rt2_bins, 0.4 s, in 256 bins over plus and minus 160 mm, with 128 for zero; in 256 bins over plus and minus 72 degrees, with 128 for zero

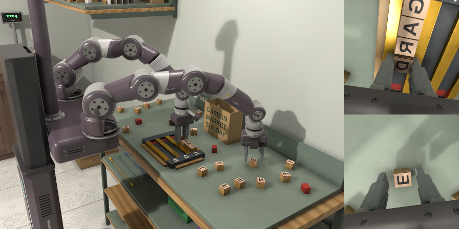R 616 -392 856, 18 6 -98, 70 -71 9, 48. L 451 -114 859, -1 -2 -100, -100 0 1, 29. Base. Camera -264 -1144 1526, 50 77 -40, 84 -54 2

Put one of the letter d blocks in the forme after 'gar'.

0 129 128 121 128 128 128 233 128 126 126 128 128 128 150 128 128 128
